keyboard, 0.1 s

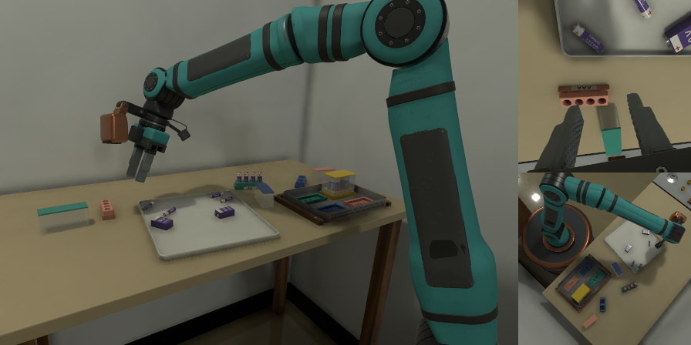R -290 264 791, -27 93 -26, 68 -1 -74, 45. Camera 367, 2 29 96, 100 -6 0

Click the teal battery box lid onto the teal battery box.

> a18 f3 s14 i2 e1 l3
